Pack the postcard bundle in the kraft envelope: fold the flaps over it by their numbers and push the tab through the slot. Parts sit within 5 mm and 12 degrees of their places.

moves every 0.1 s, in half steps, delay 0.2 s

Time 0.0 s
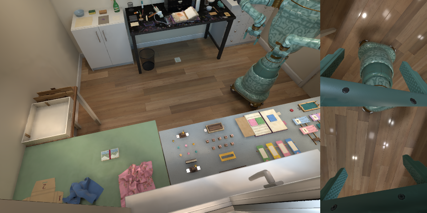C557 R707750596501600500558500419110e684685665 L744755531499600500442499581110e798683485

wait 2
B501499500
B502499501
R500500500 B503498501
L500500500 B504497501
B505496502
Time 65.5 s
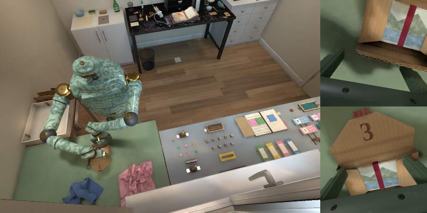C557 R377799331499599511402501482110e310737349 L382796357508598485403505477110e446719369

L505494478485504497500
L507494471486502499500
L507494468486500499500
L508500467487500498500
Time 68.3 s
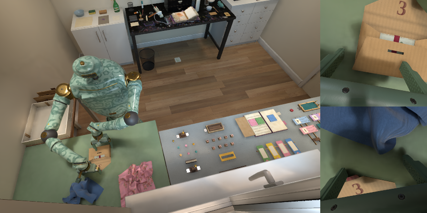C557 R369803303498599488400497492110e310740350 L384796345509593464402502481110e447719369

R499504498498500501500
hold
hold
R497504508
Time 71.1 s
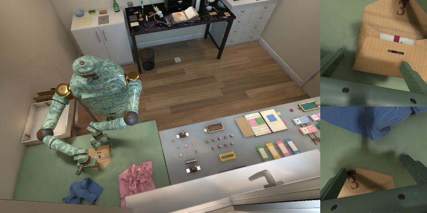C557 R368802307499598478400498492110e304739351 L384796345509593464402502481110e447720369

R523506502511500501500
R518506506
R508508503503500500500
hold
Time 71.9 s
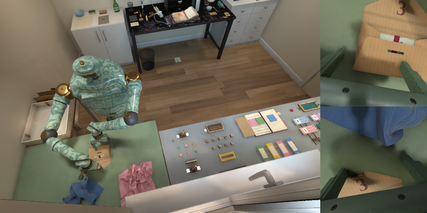C557 R372803306499599487400498492110e310739349 L384796345509593464402502481110e447720369

R496500517
R498492513501500502500
R498488504
R502492496
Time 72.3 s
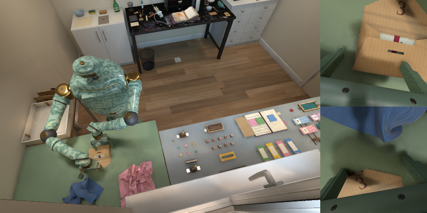C557 R371803308499599486400498493110e309739350 L384796345509593464402502481110e447720369

R502502493
R500512494
R498514501
R498508510
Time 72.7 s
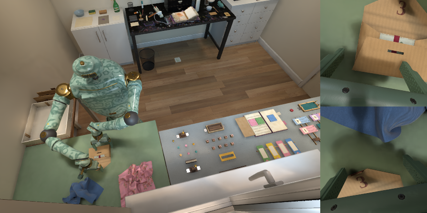C557 R372802307499599487400498493110e310739349 L384796345509593464402502481110e447720369

R498500513
R498492510
R498484510
R498478513
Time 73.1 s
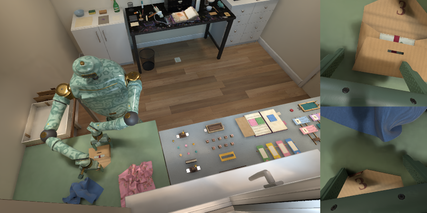C557 R371803308499599486400498494110e309739350 L384796345509593464402502482110e447720369

R496474517
R496472520
R495474522504492502500
R494478524507486502500
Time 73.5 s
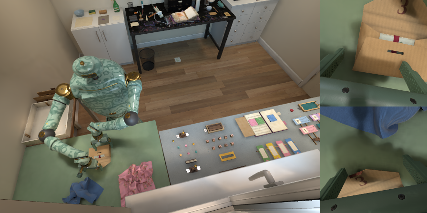C557 R371797309499599486400498495110e307736349 L384796345509593464402502482110e447720369

R495480525508482503500
R495484525508480503500
R497500521507480502500
R496524511504480502500
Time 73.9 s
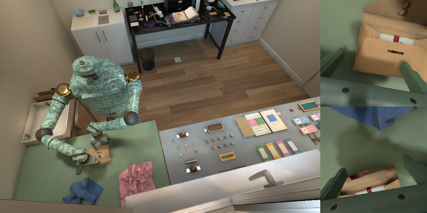C557 R370792314499599489401498486110e304733349 L384796345509593464402502482110e447720369

R498544507504484502500
R498550504
R500544506
R498536507
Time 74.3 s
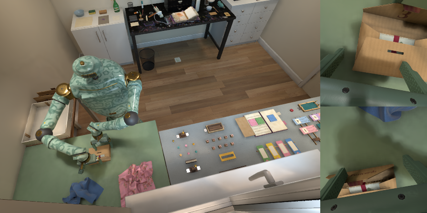C557 R370798316500600493403498474110e304737350 L384796345509593464402502481110e447720369

R498516504
R498504507501500502500
R498496507505500503500
R498490507512498505500
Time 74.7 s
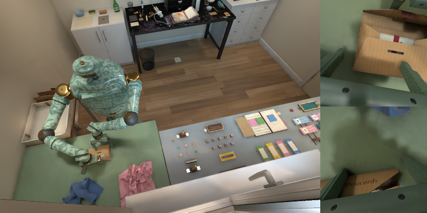C557 R370803317500600493403498474110e304740351 L384796345509593464402502481110e447720369

R498486510515498505500
R498484513514498504500
R496486517514498504500
R497488518515496503500
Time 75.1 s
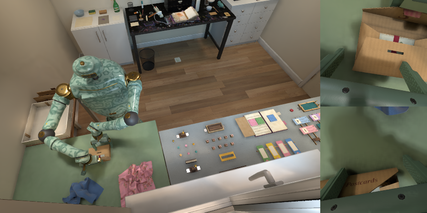C557 R370801318497600501403497475110e307737350 L384796345509593464402502482110e447720369

R496488517517498504500
R498484513518500506500
R498480510518502506500
R496482511520504504500
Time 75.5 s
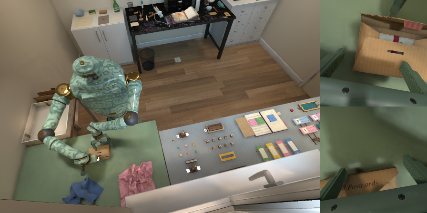C557 R369798321495599511403498475110e309735349 L384796345509593464402502482110e447720369

R496488517520504504500
R496494520517504504500
R494500521514504504500 L504508499
R496506520517502504500 L504504499
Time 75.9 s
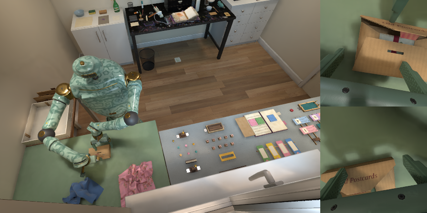C557 R368795324492597525403498478110e311732347 L384796345509593464402502481110e447720369

R497508515514500504500
R498510510507500502500 L503504500
R500510506497500500500 L504504502499498496500
R500508503486498496500 L503506503
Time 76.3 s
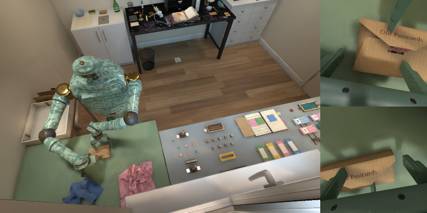C557 R367796328490593534402498479110e312733347 L384795345509593464402503481110e447719369

R500506503485498497500 L503506503
R498506501492500499500
hold
R500504500
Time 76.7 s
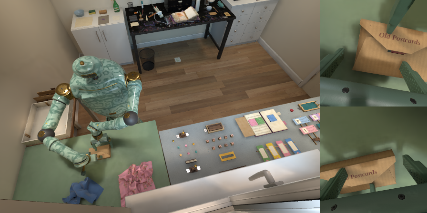C557 R367797328493596527402498479110e309734348 L384795345510592463402503480110e446719369

hold
R500504500497500503500
R500504497494500502500
R500506497490500501500
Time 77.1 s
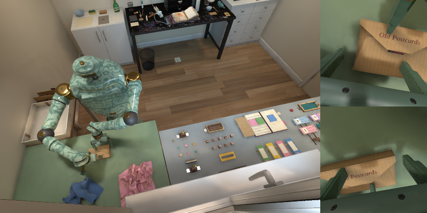C557 R367797328493596527402499479110e308734348 L384795345510592463402503480110e446719369

R500506500486498499500
R498506501483498499500
R498506501483500499500
R498506501486500499500
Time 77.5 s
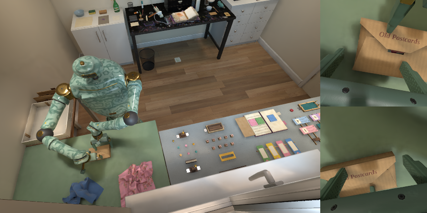C557 R367797328495598518402499479110e305734349 L384795345510592463402503480110e446719369

R498504504490500501500
R498504504493500501500
R498504504494498502500
R498506501491498502500
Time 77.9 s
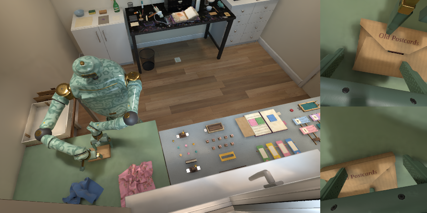C557 R367797328497599510402499479110e302735350 L384795345510592463402503480110e446719369

R498506501486500499500 L503506503
R498506501482500497500
R498506501480498498500
R498506501483498499500
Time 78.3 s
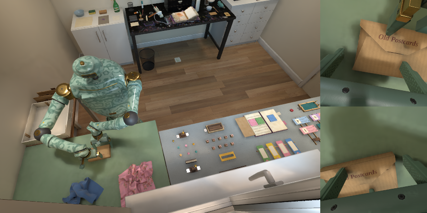C557 R367797329499600501402499479110e300736352 L384795345510592463402503480110e446719369

hold
hold
hold
R498492501 L503490503
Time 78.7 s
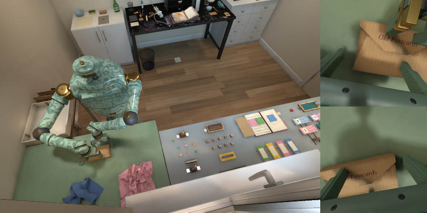C557 R367797329501600493402499479110e297737353 L384795345510592463402503480110e446719369

R498476501 L503474503
R496452495 L504452507
R490438488 L509440516
R483430470 L517434533
R478432456 L526436546
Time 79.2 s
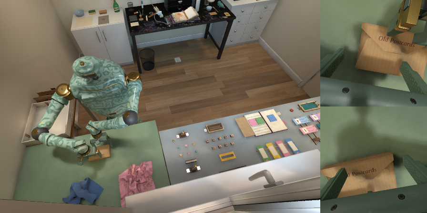C557 R367790328500600493402498478110e297731351 L385788346511593464402504480110e447712369

R479448460 L525448542
R484466472 L517466530e514470507
R491484487 L509484516e505488503
hold
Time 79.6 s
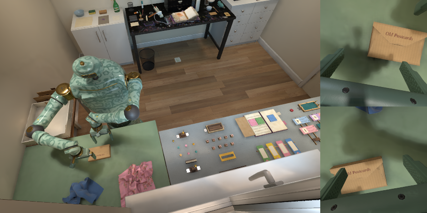C557 R362778320500600493402498478110e295725351 L390776354511592463402504481110e452701371

R500500500
hold
hold
hold
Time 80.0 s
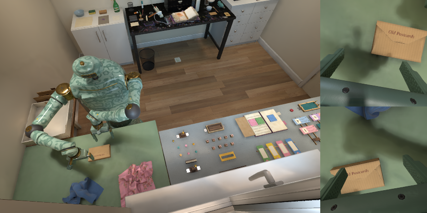C557 R362777319499600493402498478110e295724351 L390775356511593464402504480110e452701371

hold
hold
hold
hold
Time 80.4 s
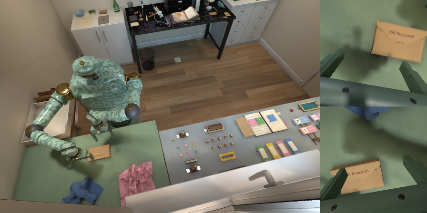C557 R362777319499600493402498478110e295724351 L390775356511593464402504480110e452701371

hold
hold
hold
hold
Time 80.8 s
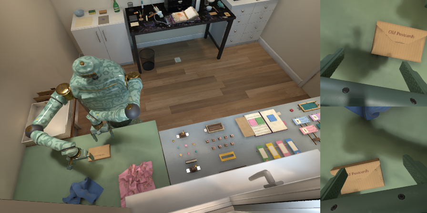C557 R362777319499600493402498478110e295724351 L390775356511593464402504480110e452701371

done
